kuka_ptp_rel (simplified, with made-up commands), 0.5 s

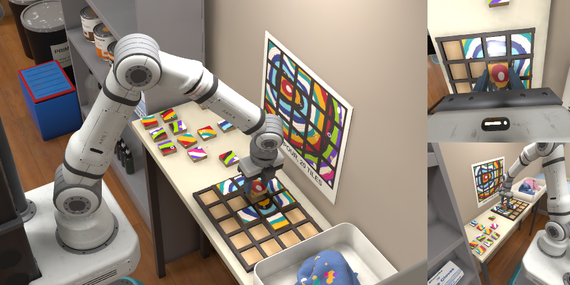R joints 23 21 113 12 50 -119, 495 -146 853, 0 17 -99, 100 -2 0, 43. Torso joints 372. Camera -172 -1079 2057, 37 64 -68, 87 -50 0

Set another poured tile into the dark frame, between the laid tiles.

PTP_REL {A1 -0.01, A2 1.21, A3 0.78, A4 0.34, A5 -1.95, A6 -0.52}
GRIP(34.7)
